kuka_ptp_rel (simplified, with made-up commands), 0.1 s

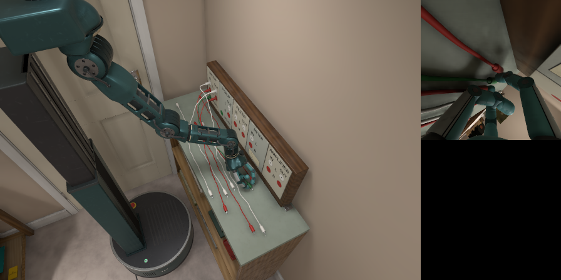R joints 19 25 48 -8 -67 55, 512 -260 861, 24 -72 -65, 21 -61 76, 28, tips 0 30 107, 16 9 152, -16 9 152. Torso joints 836. Base. Camera 151 -727 1864, 23 59 -77, 92 -39 -2

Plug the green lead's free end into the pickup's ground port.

PTP_REL {A1 0.00, A2 0.77, A3 -2.30, A4 -0.09, A5 1.46, A6 0.22}
GRIP(27.4)
